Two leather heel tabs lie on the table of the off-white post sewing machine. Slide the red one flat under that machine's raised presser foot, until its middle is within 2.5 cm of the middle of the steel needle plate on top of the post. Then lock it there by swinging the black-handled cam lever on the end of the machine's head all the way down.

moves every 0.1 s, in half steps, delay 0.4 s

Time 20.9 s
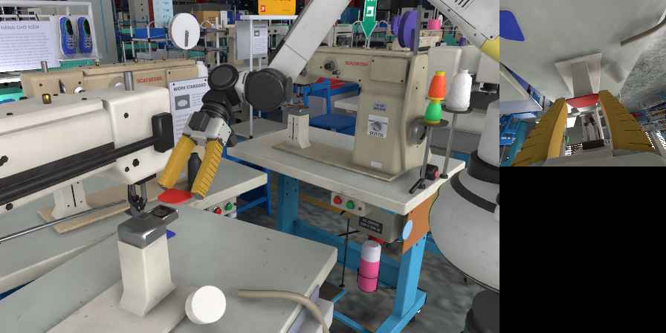C521 R467582428466571438587499451063e559465445

R480500468
R483500468
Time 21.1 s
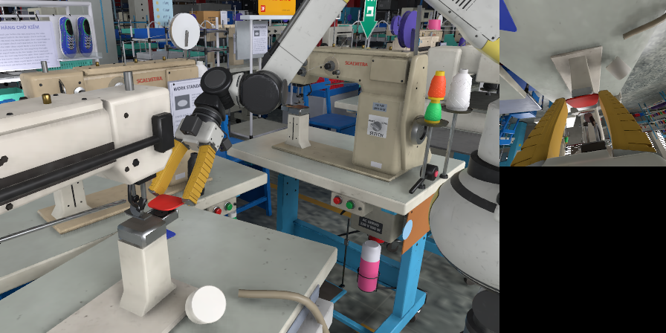C521 R464583423466571438587499451063e557466442

R488504477
R492508486
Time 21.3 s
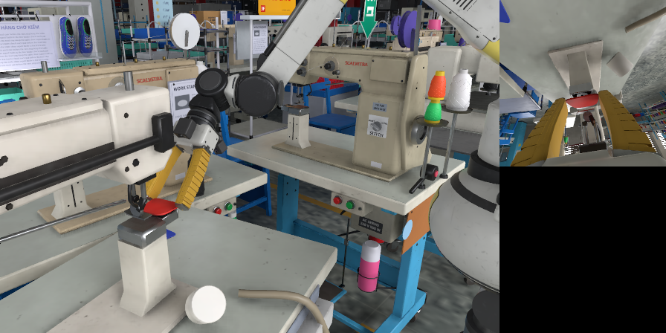C521 R462583419466571438587500451063e556466440

hold
hold
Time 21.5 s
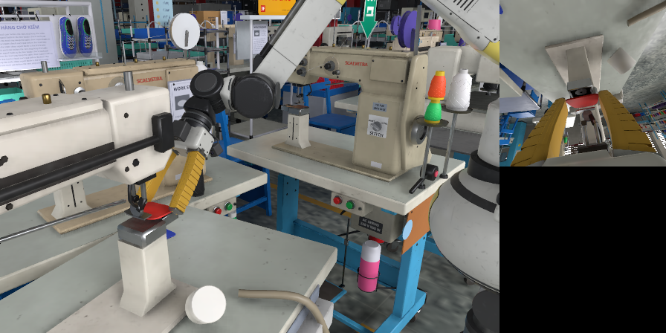C521 R459583415466571438587500451063e555467438

R500500500501502502525
hold
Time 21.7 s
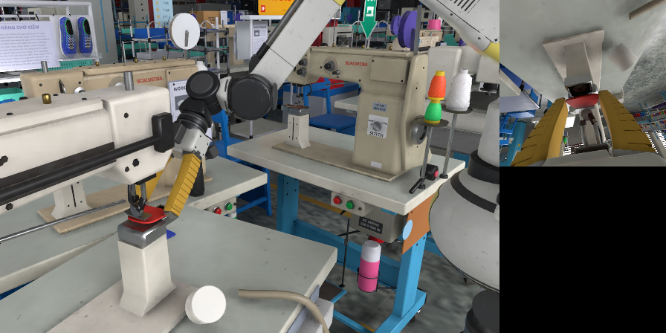C521 R458583413466571438587500451063e554467437

R499502498
hold
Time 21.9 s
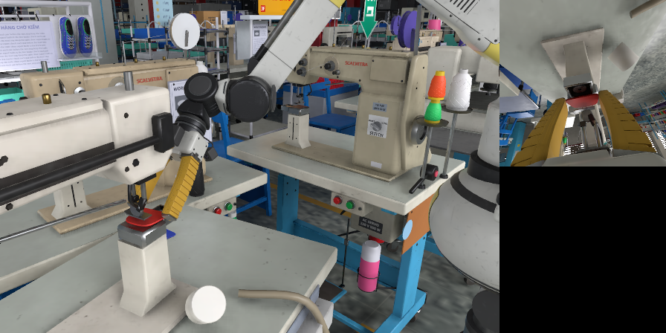C521 R458584412466571438587499451063e554468436

hold
hold
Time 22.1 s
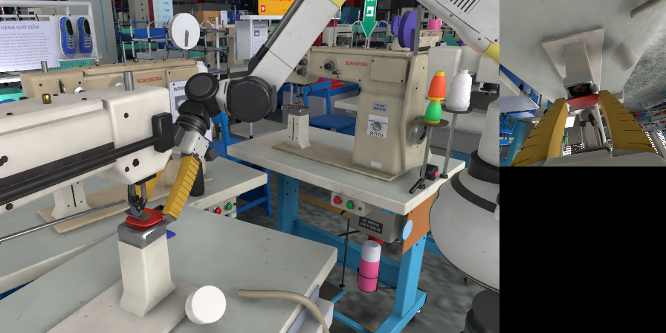C521 R458584412465571439587500451063e554468436

R502498504
R511496521
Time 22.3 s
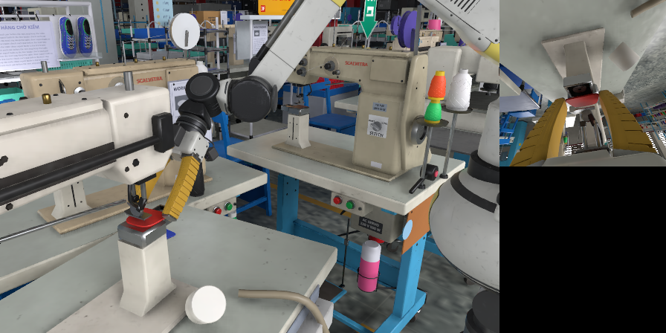C521 R458584412465571439587500451072e554468436

R522490540
R533480562496500502500
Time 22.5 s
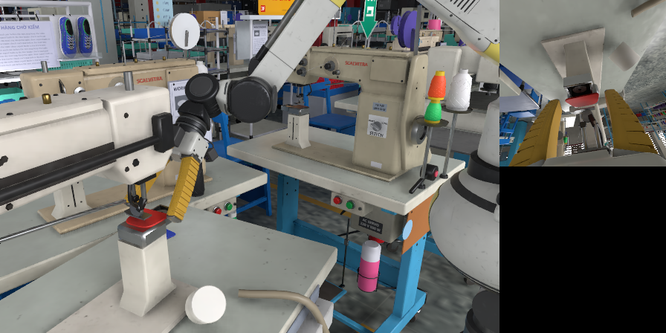C521 R457584412465571439587500451085e554468436

R537466573493498504500
R528440564488498507500
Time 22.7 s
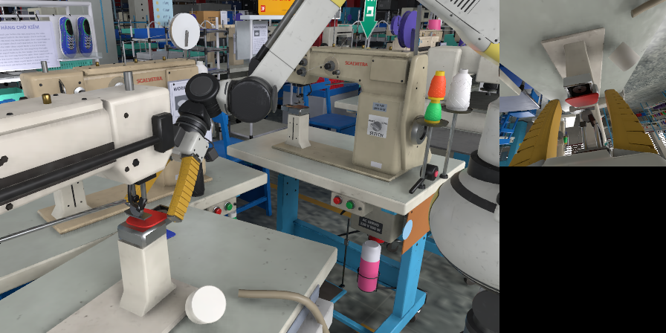C521 R458584412465571439587500451085e554468436

R518416550481500510500
R508404532474500512500
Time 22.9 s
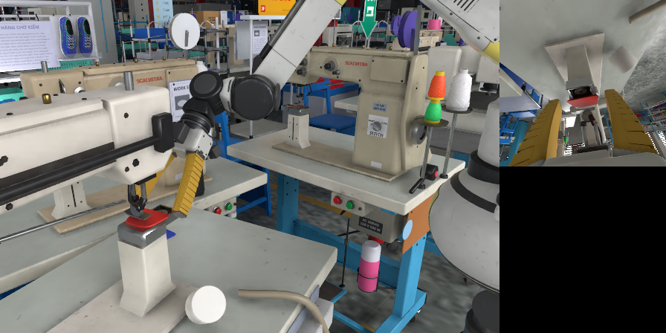C521 R460583416465571439587500450085e556466438

R501396522473500513500
R497394520472500515500
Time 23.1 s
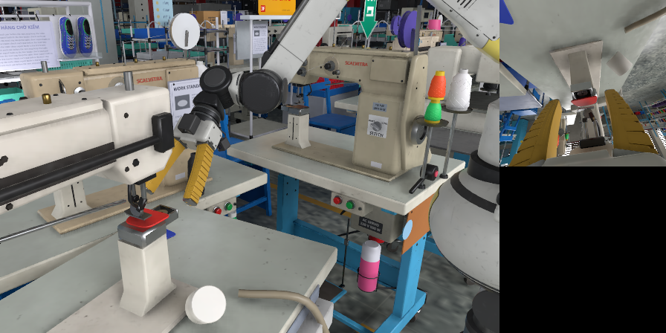C521 R464579424464569437587501451085e559464443

R495400512473500517500
R483416489474500514500
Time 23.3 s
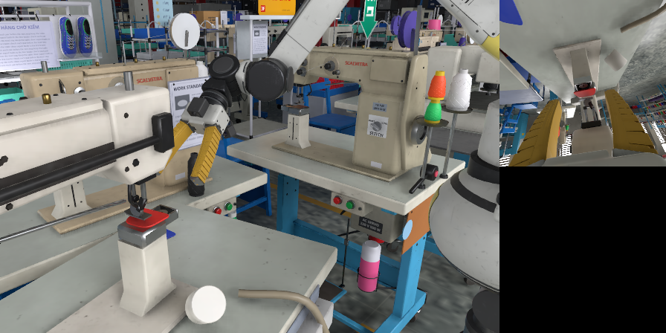C521 R466570430461563433587501451085e563460446

R469440464479498511500
R468472454488498507500
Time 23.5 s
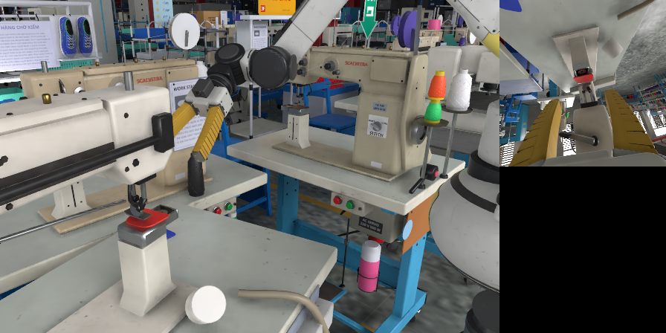C521 R467559433459554427587500451085e567457448

R475498459
R487504475496502502500
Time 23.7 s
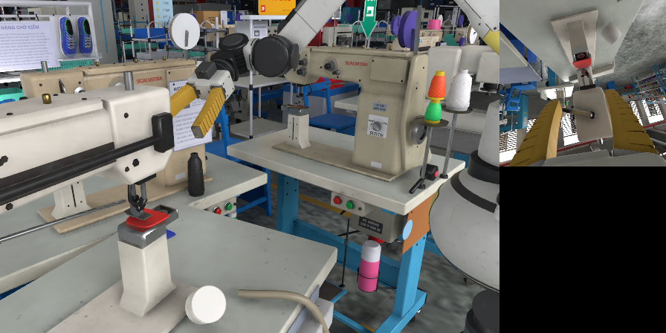C521 R466548434456545422587500451085e570455449

hold
hold
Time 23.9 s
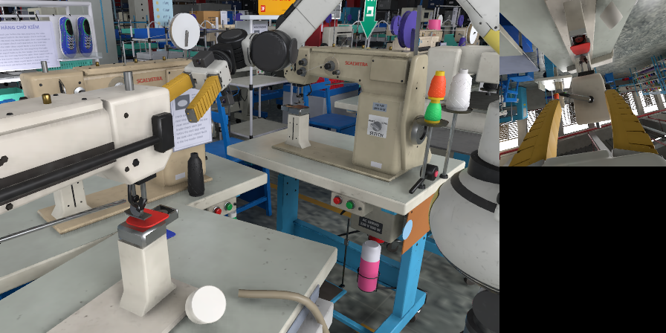C521 R463541431454537419587500451085e570454448

hold
R504516495
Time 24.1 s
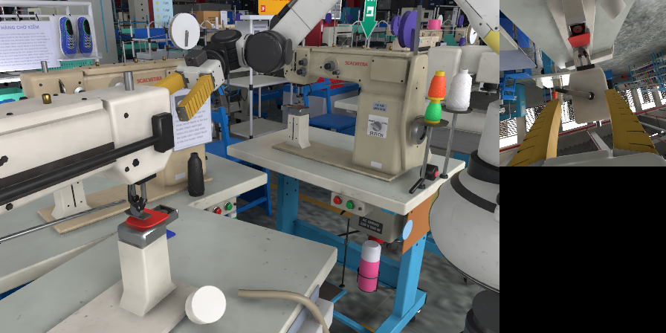C521 R461540426454535418587500451085e568455446

R510532493
R516540491
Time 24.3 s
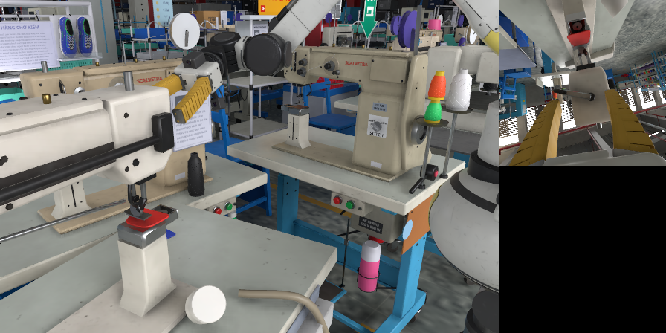C521 R460541425454534418587500451085e568455446

R523542488
R530536484
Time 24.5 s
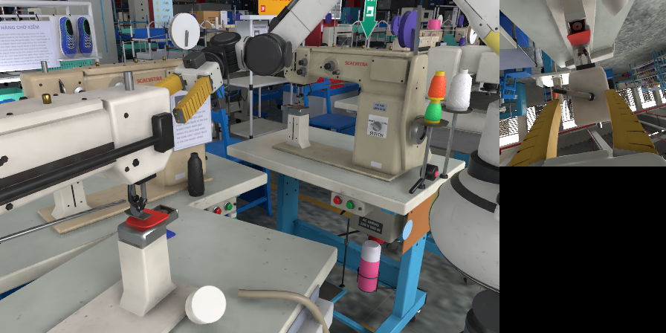C521 R460541425454534418587500451085e568455446

R533530482
R532522483
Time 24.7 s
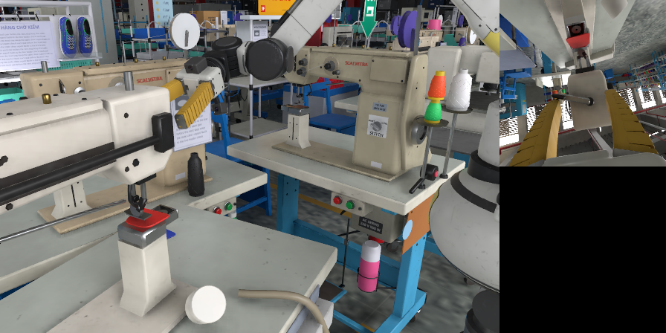C521 R461544424453534418587500451085e567457446

R528514485
R525508487
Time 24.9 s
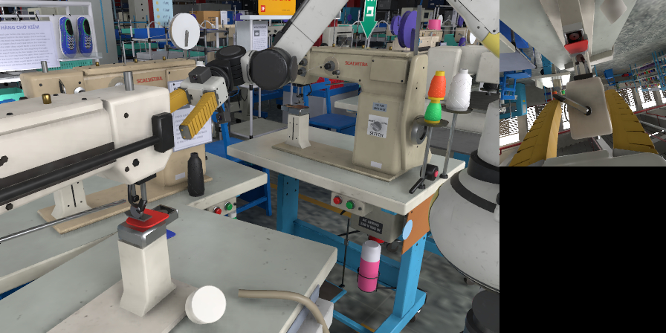C521 R463549423453534418587500450085e565458447

R523504488
R514502492
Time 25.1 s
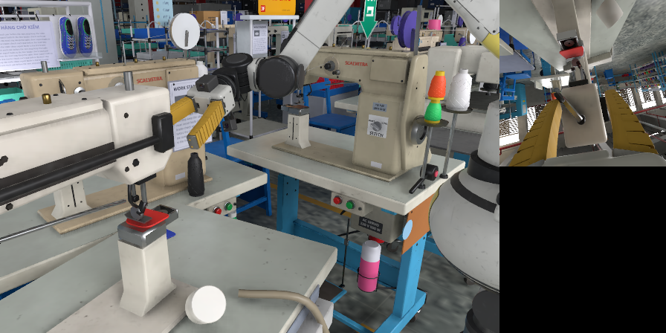C521 R467552421453534418587500450085e565458447

hold
hold
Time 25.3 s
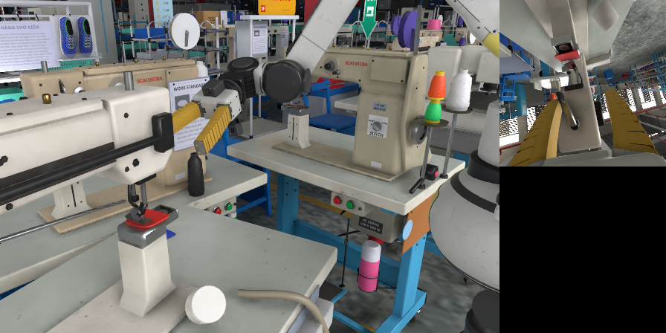C521 R470554419453534418587500450085e565458446

R496498514
R494496535
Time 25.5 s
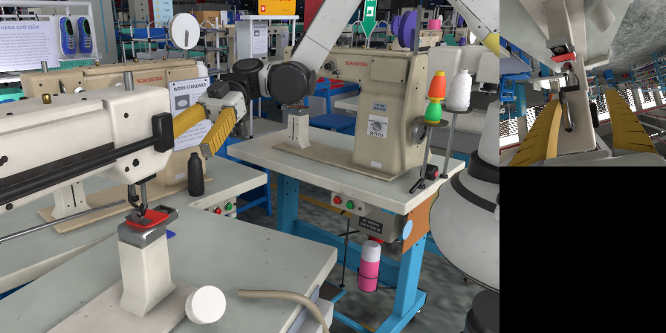C521 R473554418453534418587500450086e566457446

R510490561
R529486575
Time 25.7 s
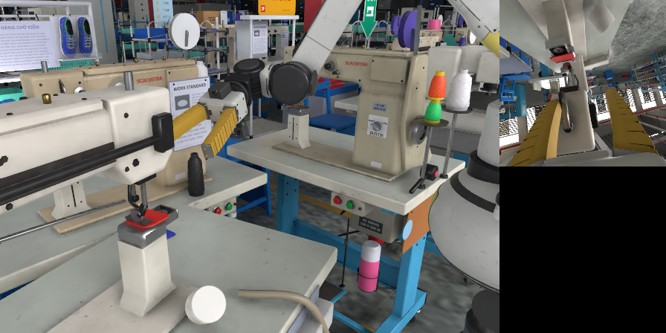C521 R473554418453534418587501450086e566457446

R539482581
R537484578
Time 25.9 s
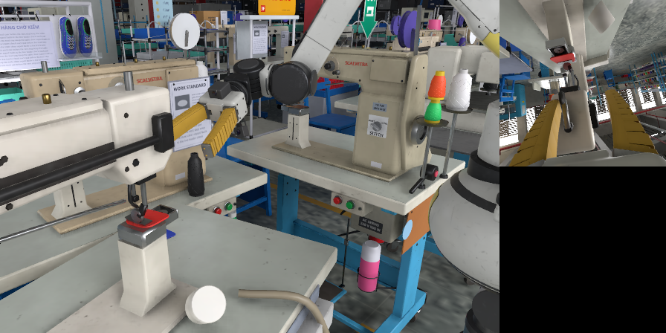C521 R472554419453534418587500451085e566457446

R528488560
R518492542
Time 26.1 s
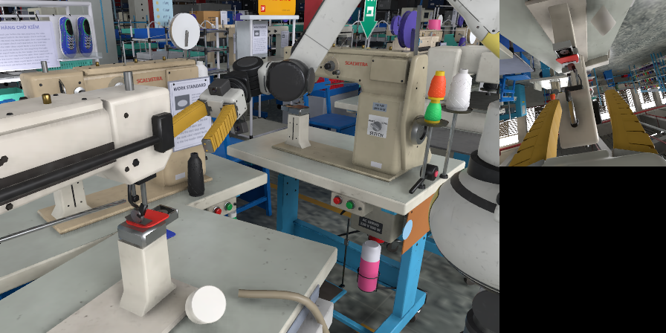C521 R473553425454534418587500451085e567457449

R509496520
hold
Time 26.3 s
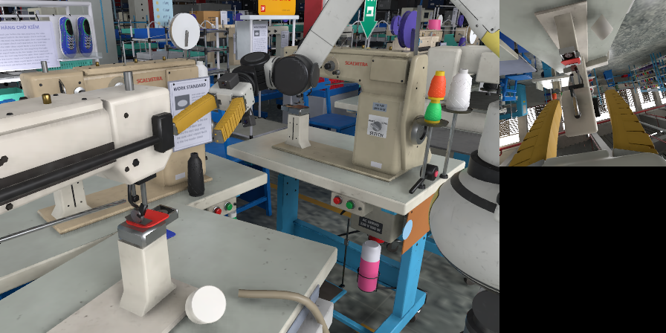C521 R478551434453534418587500451085e570456453

R500500500
hold
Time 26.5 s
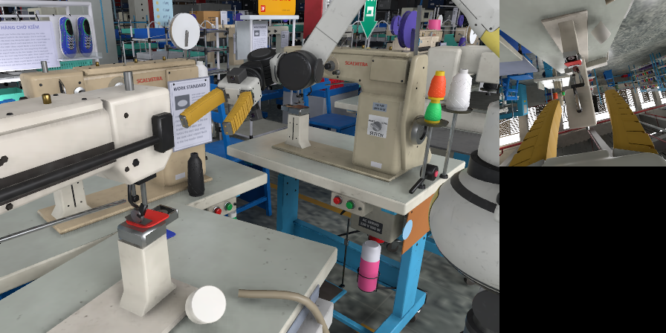C521 R481550441453534418587500450085e573456456

hold
R500500500
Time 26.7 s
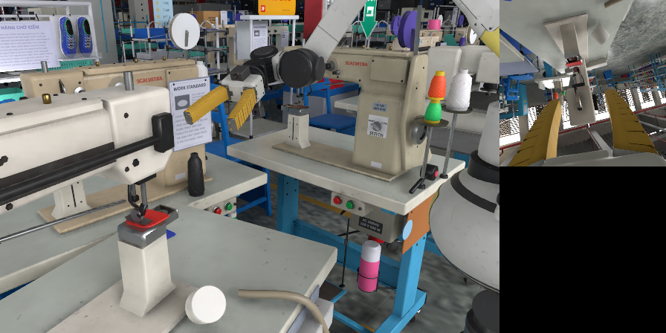C521 R482549444453534418587500451085e573455457

hold
hold
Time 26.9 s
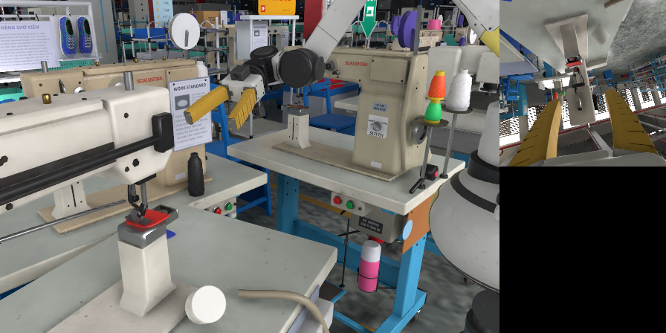C521 R482549444454534418587500451085e573455457

hold
hold
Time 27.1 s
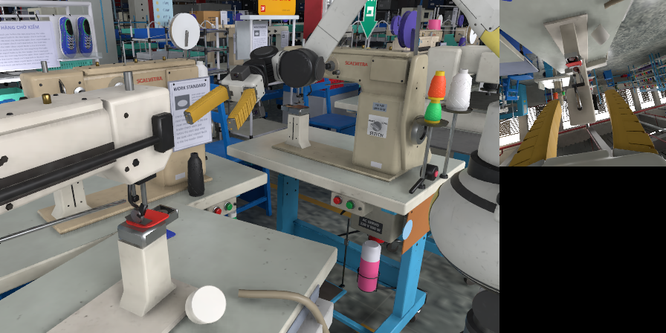C521 R482549444454534418587500451085e573455457

hold
hold
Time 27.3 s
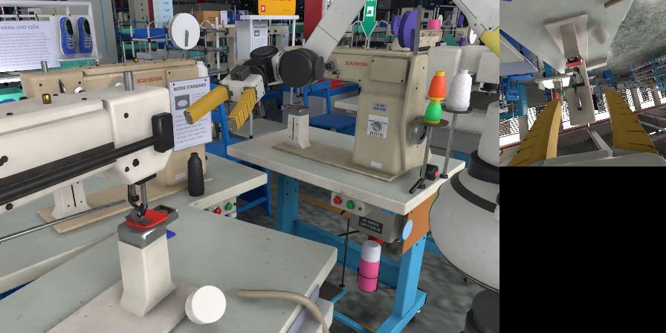C521 R482549444454534418587500451085e573455457

hold
hold
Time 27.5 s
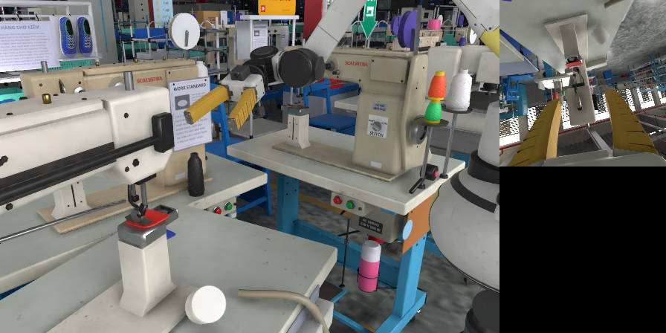C521 R482549444454534418587500451085e573455457

done
